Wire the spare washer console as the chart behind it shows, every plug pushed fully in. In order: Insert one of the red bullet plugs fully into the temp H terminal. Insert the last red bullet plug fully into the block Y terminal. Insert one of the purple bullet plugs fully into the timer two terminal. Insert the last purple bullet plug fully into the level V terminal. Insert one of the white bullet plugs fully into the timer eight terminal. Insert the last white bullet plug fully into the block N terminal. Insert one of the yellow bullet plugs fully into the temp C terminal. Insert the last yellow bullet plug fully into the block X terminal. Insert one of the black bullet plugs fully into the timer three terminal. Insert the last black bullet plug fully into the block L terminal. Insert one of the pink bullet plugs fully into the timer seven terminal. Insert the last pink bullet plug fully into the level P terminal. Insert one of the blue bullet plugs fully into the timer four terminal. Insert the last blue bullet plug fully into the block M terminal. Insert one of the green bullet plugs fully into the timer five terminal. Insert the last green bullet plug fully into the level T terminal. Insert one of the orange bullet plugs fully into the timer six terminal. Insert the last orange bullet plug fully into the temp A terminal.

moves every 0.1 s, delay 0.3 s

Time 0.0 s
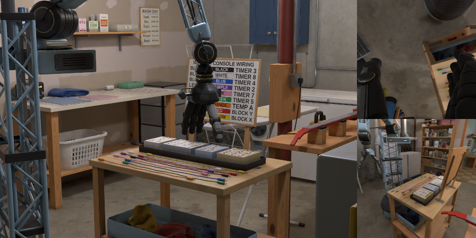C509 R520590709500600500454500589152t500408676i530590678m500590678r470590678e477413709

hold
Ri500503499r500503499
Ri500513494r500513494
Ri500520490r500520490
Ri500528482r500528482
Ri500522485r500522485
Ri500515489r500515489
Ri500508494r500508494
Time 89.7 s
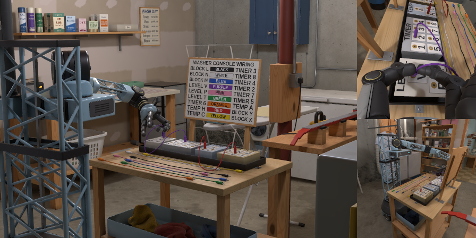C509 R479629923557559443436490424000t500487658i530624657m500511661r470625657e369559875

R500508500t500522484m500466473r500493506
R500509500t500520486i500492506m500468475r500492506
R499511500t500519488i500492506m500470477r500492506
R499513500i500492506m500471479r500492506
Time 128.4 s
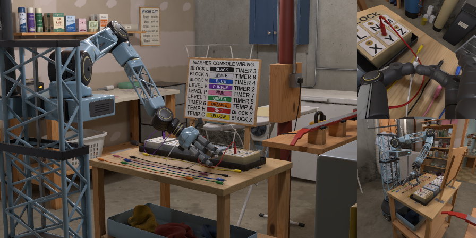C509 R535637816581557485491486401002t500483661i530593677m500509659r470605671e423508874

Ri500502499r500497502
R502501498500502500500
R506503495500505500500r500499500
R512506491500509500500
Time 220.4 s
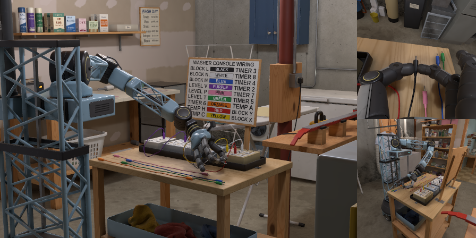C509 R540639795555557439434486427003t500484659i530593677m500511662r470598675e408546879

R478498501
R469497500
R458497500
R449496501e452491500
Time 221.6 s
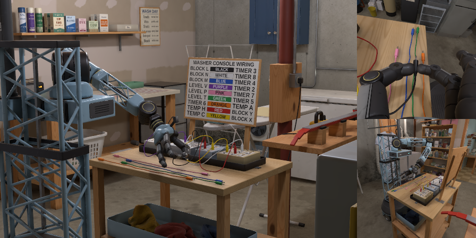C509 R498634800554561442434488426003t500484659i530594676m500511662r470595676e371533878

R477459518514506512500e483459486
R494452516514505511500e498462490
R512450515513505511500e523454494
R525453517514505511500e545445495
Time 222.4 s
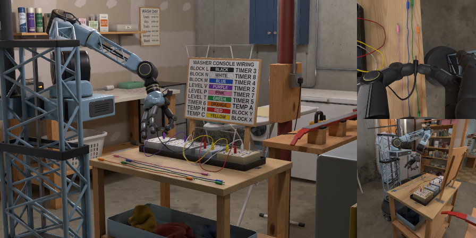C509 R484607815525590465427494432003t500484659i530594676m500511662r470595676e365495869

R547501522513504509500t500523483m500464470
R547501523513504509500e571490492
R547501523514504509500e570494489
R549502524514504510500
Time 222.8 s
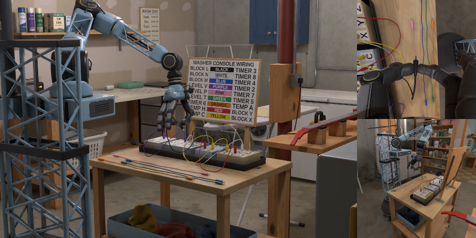C509 R499604823512597477424494435003t500484659i530594676m500511662r470595676e393483868

R550502524514504510500
R551501524514504510500
R550502525514504510500
R551503525515505510500
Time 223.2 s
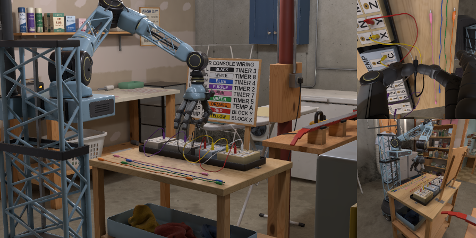C509 R520605834497600496421495439003t500484659i530594676m500511662r470594676e420481864

R552504526515505510500
R551508525515505510500e566524473
R550515525516505510500e565531471
R542527520516505510500
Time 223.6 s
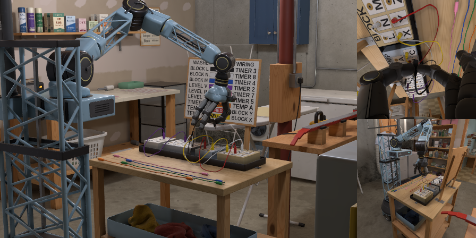C509 R540605844483597515418494443003t500484659i530594676m500511662r470594676e448484856

R532537515516505510500
R519541509514505509500
R510537505512504507500
R503528502508503505500
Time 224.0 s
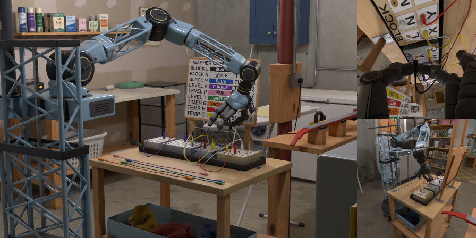C509 R558612853471589534415493447003t500484659i530594676m500511662r470594676e473496845

R501519500
R500511501t500522484m500466472
Rt500519487i500496502m500470477r500496502
Rt500516490i500493503m500474482r500493503
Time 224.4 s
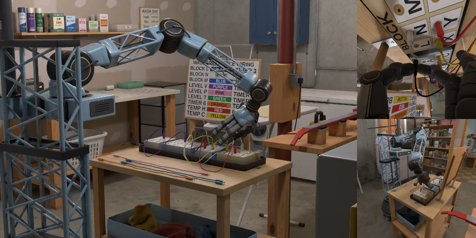C509 R562625855464581547414491450003t500484659i530594676m500511662r470594676e488509835

Rt500513492m500479486r500494503
Rt500512493i500499501m500480487r500499500
R499501499i500503499r500503499
R499507498501500500500i500504498r500505498
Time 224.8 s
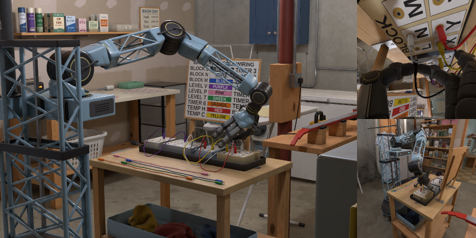C509 R562627855465581548414492450003t500484659i530590678m500511662r470590678e488510835

R498512497
R498512498i500503499r500503499
R499507499
R500503500
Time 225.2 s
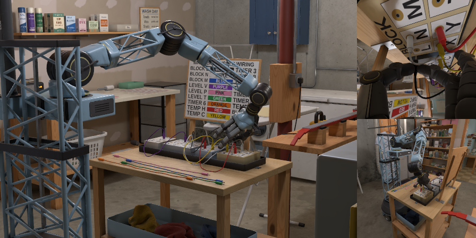C509 R562628855465580548414492450003t500484659i530591677m500511662r470592677e489511835

R500503499
R500503500
R499504500
R500504500
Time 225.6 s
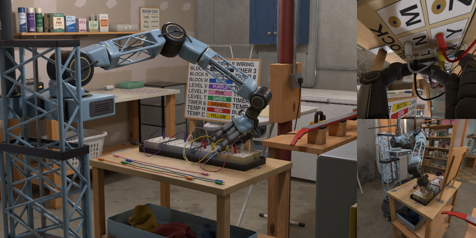C509 R561631854465580548414492450003t500484659i530594677m500511662r470594677e489513835

R500504500
R500505500499500501500t500515491m500476484
R500506500t500517489m500473481r500501500
R500507500499500501500t500519488m500470478
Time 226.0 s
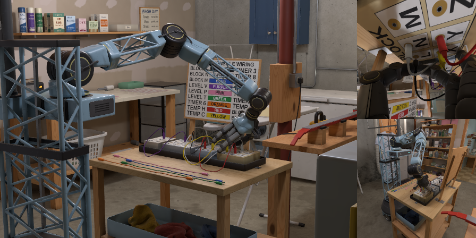C509 R561632854465580548414492450003t500484659i530594677m500511662r470594677e490514835

R499507500t500521485m500467474
Rt500523484m500465471
R499506500500500500500t500524483m500463469
hold
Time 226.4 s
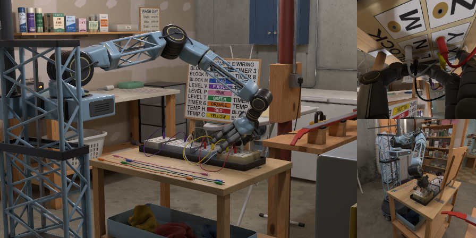C509 R562633854464580547414490450003t500484659i530595676m500511662r470595677e490515834

hold
R499504499t500523483i500501500m500464470r500500499
R499503499499500499500t500517489i500506497m500473480r500509495
R499501500494500494500t500505495i500512494m500492492r500517491
R499499500489499489500t500497499i500523485m500505498r500522487
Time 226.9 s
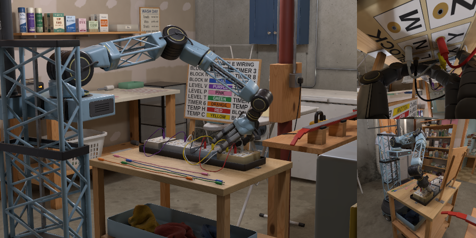C509 R562633854463580547414489450003t500484659i530595676m500511662r470595677e491516834

R497494502486499485500t500496499i500518488m500506498r500518488
R497487502485499485500t500496500i500516489m500507499r500512491
R495484504484499485500i500510492m500507500r500509492
R494486505484499486500t500503500i500507494m500500501
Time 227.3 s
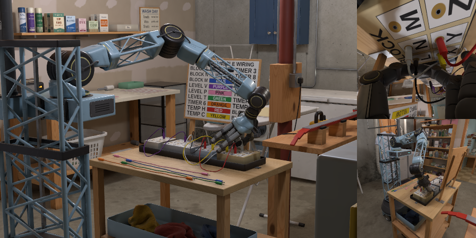C509 R561634854468585541413492451004t500484658i530606671m500512660r470610669e486513839

R496492505489499490500t500506500m500496501
R498497502
R501501499t500505500m500495500
R500502500t500504500m500495500
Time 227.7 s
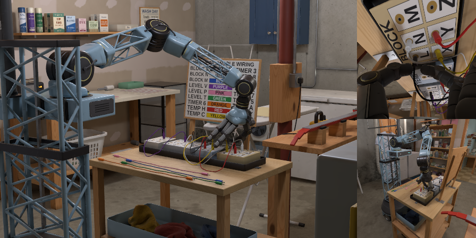C509 R560629855486596522413499451014t500481658i530621660m500518660r470621660e469507852

R499501501t500503500m500495500
R499501500t500504500m500495500
Rt500504500m500494500
R500503500t500499499m500494499
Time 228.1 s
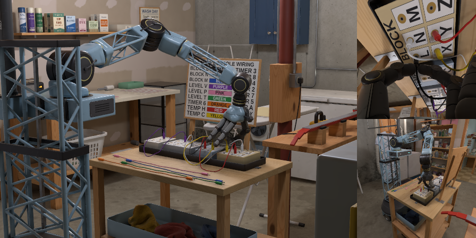C509 R560629855490598518413500450002t500487658i530620661m500512660r470620662e466507855

R500505501t500504497i500504497m500492495r500504496
R500507500t500513491i500501499m500479485r500502499
R500509500t500521486i500497503m500469475r500498502
R499510500t500523484i500492506m500466472r500495504
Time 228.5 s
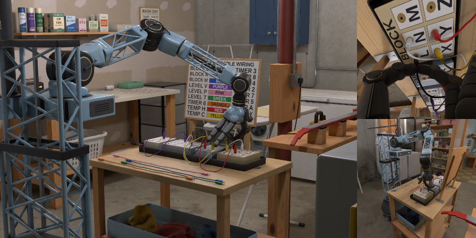C509 R560629855490598518413500450000t500488659i530620661m500510662r470620662e466507855

R499512501i500492506r500492506
R499514501i500492506m500465472r500492506
R499514500i500492505r500494504
R499515500i500492505r500494504
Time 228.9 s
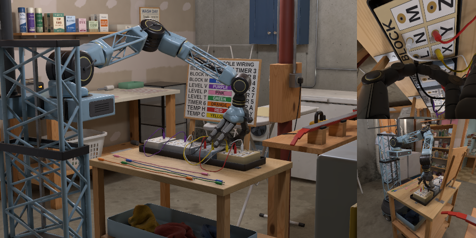C509 R560630855490598518413500450000t500488657i530620661m500510660r470619662e466508855

Ri500492505r500495503
Ri500492505r500495503
Ri500492505r500495503
hold
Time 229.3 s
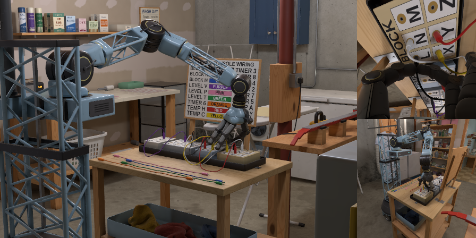C509 R560631855490598518413500450000t500488657i530608669m500510660r470609669e466509855

Rm500465473r500496502
R498512500
R498508500e499506502
R498505500t500520487i500503498m500468476r500502499e498504502
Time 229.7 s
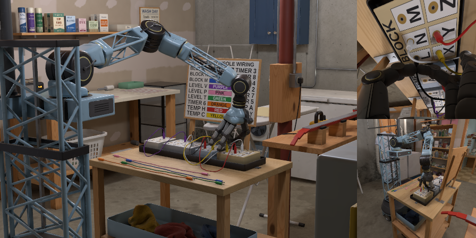C509 R560631855490598518413501450000t500488657i530601674m500510660r470604672e466509855

R498502500t500508493i500512493m500483488r500511493e498503502
R498500500t500495499i500519487m500503497r500520486e499500501
R498499500t500490500i500517489m500511499r500519486
R500495498t500489501i500514490m500513501r500514489
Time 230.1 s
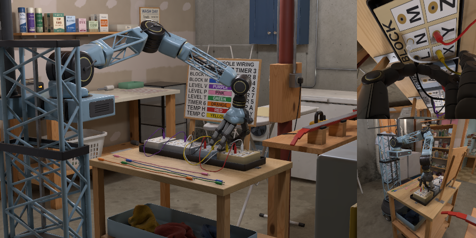C509 R560631855490598518413500450000t500488657i530599675m500510660r470601674e466509855

R504492493t500490502i500510492m500511502r500507494
R507487486t500496501m500504501
R508481479
R502472475499499499500m500499500
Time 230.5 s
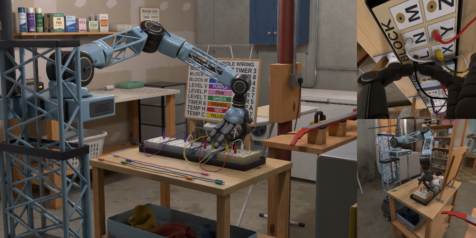C509 R560630855489598518413500450013t500481657i530619662m500517659r470621660e466509855

R492466473496497497500t500501500
R480467472492495495500
R470473471489494493500
R465483469488493492500
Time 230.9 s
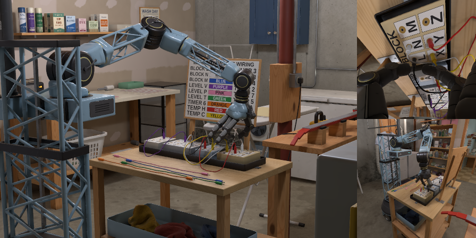C509 R562623848490598517413500450021t500477658i530624657m500521660r470624657e467504853

R462492468487492492500
R460501466486492492500e451498522
R460505466486492492500e451504522
R460509466486493492500
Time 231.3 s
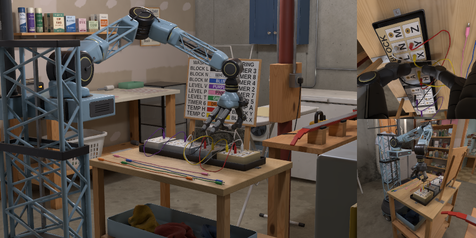C509 R552612836498600506418502443020t500477658i530624657m500521660r470624657e452493858

R461513467486493492500
R463519469486492492500
R466526471486492491500
R470534475486492491500
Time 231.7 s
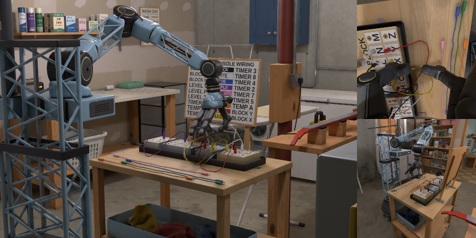C509 R537613822510599489424500435020t500477658i530624657m500521660r470624657e434492866

R474540479487493491500e465542519
R480540484488493492500e472544516
R485535488490494494500
R491526492493496496500
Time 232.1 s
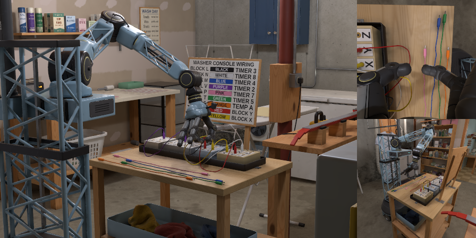C509 R524623810523594474432496427020t500477658i530624657m500521660r470624657e419499872

R495517495
R497509498
R498504499500500500500
hold
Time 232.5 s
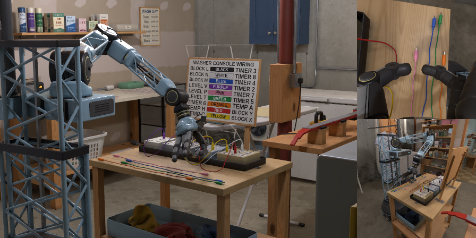C509 R518636805533587464437492423020t500477658i530624657m500521660r470624657e410513877

hold
hold
R505504498496500497500
R509509495493499493500
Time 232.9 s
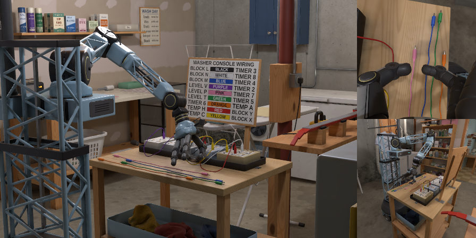C509 R517639804534586463437491422020t500477658i530624657m500521660r470624657e410515878

R510513493489499490500
R509512493488499488500e467558506
R508512495487499487500e461564503
R507512496488499487500e463566498
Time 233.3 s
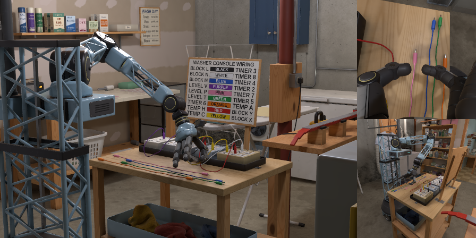C509 R519641803539582458437490423020t500477658i530624657m500521660r470624657e407521879

R506514496489499489500e465567494
R505515496490499490500e469564490
R504515498493499493500e478550490
R502514499496500496500e489531493
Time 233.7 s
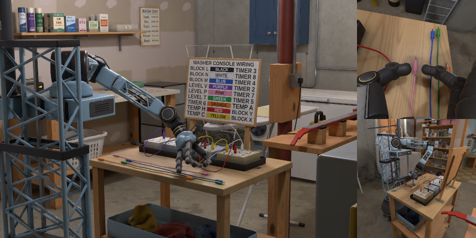C509 R523645800552566446436487424020t500477658i530624657m500521660r470624657e394545880

R501511500t500503500m500497500e496514497
R500508499t500505500m500495500e500508498
R500505500
Rt500504500m500495500
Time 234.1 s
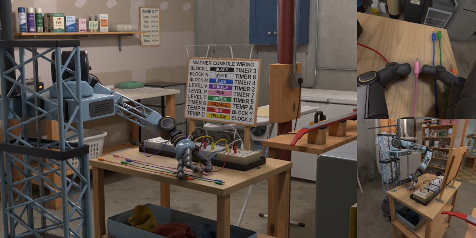C509 R524651799557557440435486425020t500477658i530624657m500521660r470624657e385565877

R499504499t500504500m500495500
Rt500504500m500499500
Rt500504500m500501500
Rt500505500
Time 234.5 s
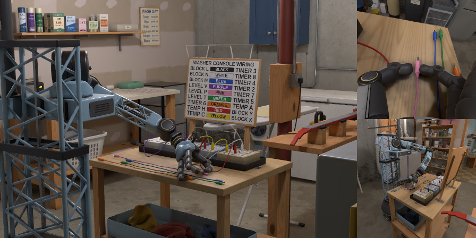C509 R524652800557557441435487425011t500481658i530624657m500515660r470625657e385566876

hold
Rt500505499m500501500
Rt500505499
hold
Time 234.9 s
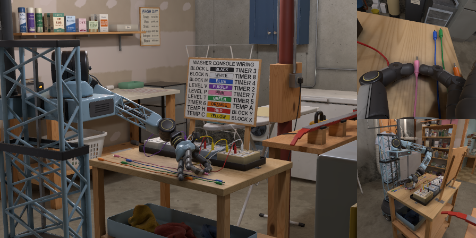C509 R524652800557557441435487425008t500484658i530624657m500515660r470625657e385566876

Rt500504500
R500501498t500503498m500493497r500499501
R499497498t500510493i500497503m500480489r500495504
R499492499t500517487i500493506m500469479r500493506
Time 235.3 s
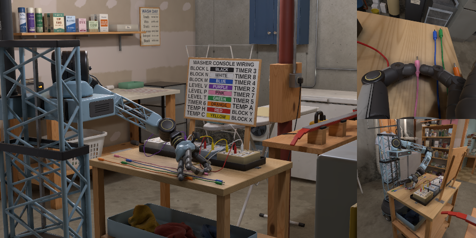C509 R524652800557557441435487425005t500487658i530624657m500516660r470625657e385566876

R499483501t500519486i500491508m500468477r500492506
R499476501t500518488i500492507m500472481r500492506
R499473501t500515490i500492506m500476485r500492506
R498476501t500511492i500490507m500481489r500492505
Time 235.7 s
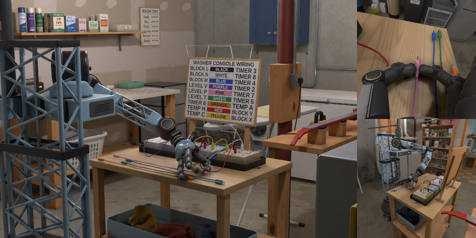C509 R524650799557557441435486425004t500488658i530620661m500515660r470620661e385565877

R498483500m500483490r500492505
R500491500i500493504r500492505
Rr500492505
Ri500497502r500492504
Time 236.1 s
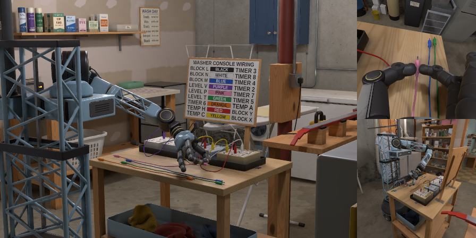C509 R523640800557557441435486425004t500488659i530610669m500515660r470610668e384558878

Ri500495502r500492504
Rr500493504
R499495503i500498501r500495503
R498487507501500500500i500496502
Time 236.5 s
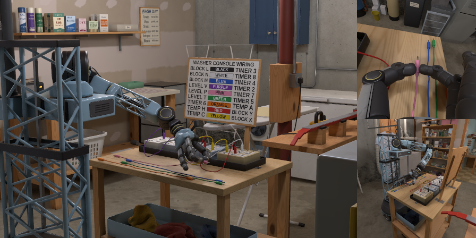C509 R523639800557557440435486425004t500488658i530605672m500515660r470601673e383556878

R497477512504501502500
R497470514507502505500
R498463517511503508500t500512492m500481489
R497461518514504511500i500498500e515437502
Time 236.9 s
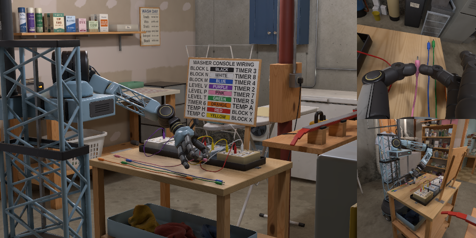C509 R523636802557557441435486425004t500488658i530599675m500515660r470595676e382555878

R497461520515505511500t500514490m500478486e515442498
R496465523515505511500t500513491i500497501m500479487r500498501e515443495
R496468527515504511500t500515489i500499501m500476484r500499500e519436491
R495472530515504512500t500517488m500473482
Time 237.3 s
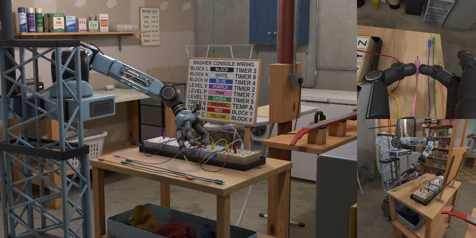C509 R521622809547572449434491426004t500488659i530595676m500515661r470595676e387531880

R493478535515504512500t500519486m500470479
R493484538516505512500t500521484m500467476
R493491540516505512500t500522483m500466474
R493495541516505512500
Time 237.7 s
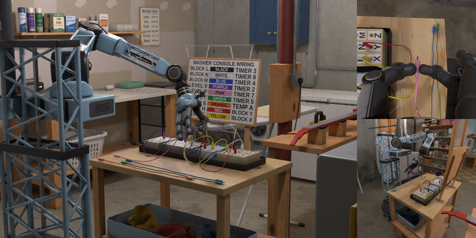C509 R519610820532587463430496428004t500488659i530594677m500515661r470594676e393508877

R492499541516504512500
R491500542516504512500
R491501541516504512500
R492501542516505512500
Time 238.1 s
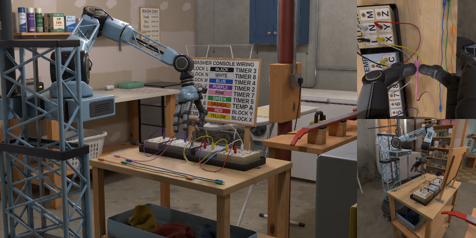C509 R516606837516597481426500433004t500488659i530594677m500515661r470594676e401491872

R492502542516504512500e526485489
R492502541516504512500e526488490
R491503541516504512500e527490490
R491505541517505512500e528492491
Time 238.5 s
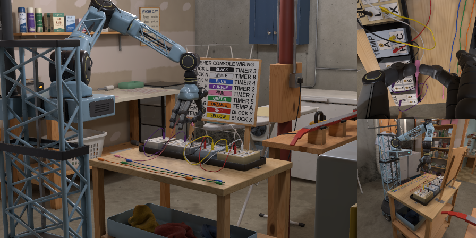C509 R512606854501600502422502438004t500488659i530594677m500515661r470594676e410482867

R492512540517505512500
R492519538516505511500
R494529530516504512500
R495536522516504512500
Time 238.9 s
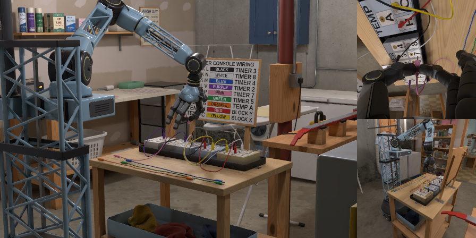C509 R508607871486596524418502443004t500488659i530594677m500515661r470594676e420478863

R498538512515504510500
R498535506512503508500
R498526502507502505500
R499518500
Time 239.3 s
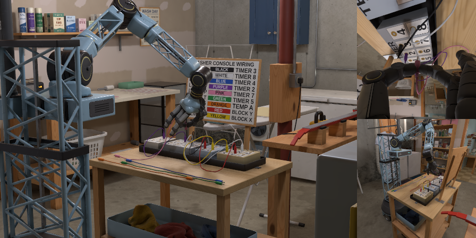C509 R506618882474586544415501448004t500488659i530594677m500515661r470594676e434482861

R499509500
R499504499t500519486i500497501m500470479r500497502
Rt500516489i500495502m500475483r500492503
Rt500513492m500479488r500493503
